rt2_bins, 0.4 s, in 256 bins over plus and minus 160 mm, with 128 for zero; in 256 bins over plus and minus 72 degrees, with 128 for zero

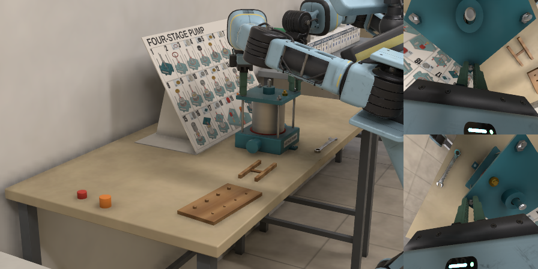R 448 -154 188, -2 0 -100, 62 78 -1, 12. L 573 -30 187, 0 0 -100, -52 85 0, 12. Base. Camera -266 1669 638, 48 -82 -30, -86 -50 0

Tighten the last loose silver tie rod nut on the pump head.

0 127 128 128 127 127 41 204 128 128 128 128 129 42 193 128 128 128
